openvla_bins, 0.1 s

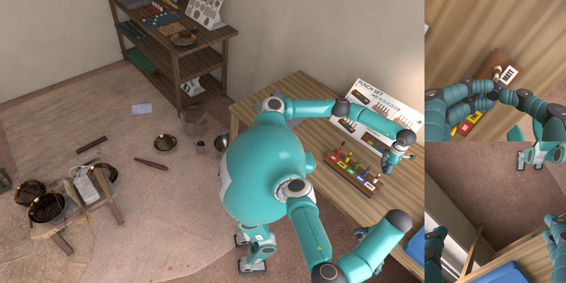R 571 399 1073, 0 66 75, -7 -75 66, 126, tips 0 -75 146, 12 74 147, -12 74 147. L 823 129 1394, 8 62 78, -34 75 -56, 3, tips 0 12 129, 12 -10 131, -12 -8 130. Base. Camera 1306, 0 -66 -75

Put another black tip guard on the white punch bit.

128 128 128 128 128 128 255 128 128 128 128 128 128 128 128 128 128 129 129 127 128 128 0 128 128 128 128 128 128 128 128 128 128 128 128
